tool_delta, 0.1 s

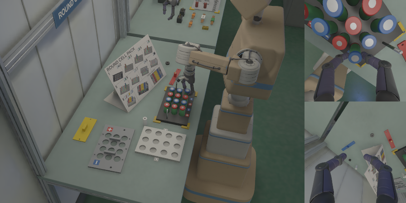R 98 1037 1817, -23 97 7, 46 17 -87, 44, tips 0 -30 146, 0 30 147. L 215 1297 1384, 0 100 0, -50 0 87, 26, tips 0 22 146, 0 -21 146. Base. Camera 1369, 0 71 71, 100 0 0

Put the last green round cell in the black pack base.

R500500500t500500500i500500500 L500500506500500500485t500485494i500523491 B500500500
